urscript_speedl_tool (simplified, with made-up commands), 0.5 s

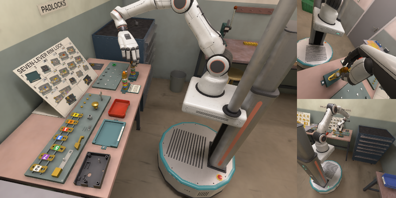R -89 497 953, 2 100 -3, 47 -3 -88, 29, tips 21 42 176, 34 92 178, 8 91 177, -14 57 94, -31 56 85. Base. Camera 1443, 2 65 76, 100 -3 0

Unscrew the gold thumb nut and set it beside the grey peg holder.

speedl(in_tool([0.000, 0.000, 0.000, 0.00, 0.00, 0.00]), a=5)
rq_move(217)
set_thumb([0.000, 0.010, 0.000])
set_index([0.000, -0.011, 0.001])
set_middle([0.000, -0.007, 0.002])
set_ring([0.000, 0.000, 0.000])
set_little([0.000, 0.000, 0.000])
set_base([0.000, 0.000, 0.000])
